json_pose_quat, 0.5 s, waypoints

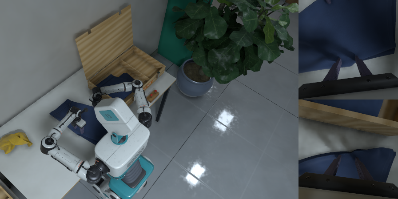R 458 -200 830, 0 -1 -100, -100 -6 0, 57. L 448 16 830, 0 0 -100, -100 -5 0, 56. Base. Camera -321 504 2528, 26 -52 -82, -78 -61 13
{"right": {"position": [0.458, -0.200, 0.830], "rotation": [0.003, 0.728, -0.686, 0.000], "gripper": 0.057}, "left": {"position": [0.448, 0.016, 0.830], "rotation": [0.001, -0.726, 0.687, -0.001], "gripper": 0.056}, "base": [0.000, 0.000, 0.000]}

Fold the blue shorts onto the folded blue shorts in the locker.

{"right": {"position": [0.458, -0.200, 0.821], "rotation": [0.000, 0.728, -0.685, -0.003], "gripper": 0.054}, "left": {"position": [0.447, 0.015, 0.822]}}
